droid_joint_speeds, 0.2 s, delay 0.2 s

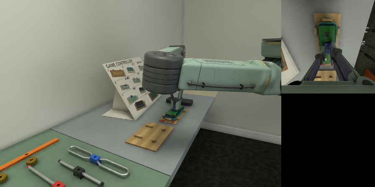R joints -46 95 82 127 81 93 8, 588 -115 54, 0 0 -100, -100 -1 0, 12. Torso joints 619. Base. Camera 326 607 342, 52 -81 -28, -85 -53 -4

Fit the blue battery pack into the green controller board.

[0.51, 0.02, -0.05, -0.33, -0.02, 0.10, 1.05, 0.52, 0.001, 0.000, 0.000, 0.00]
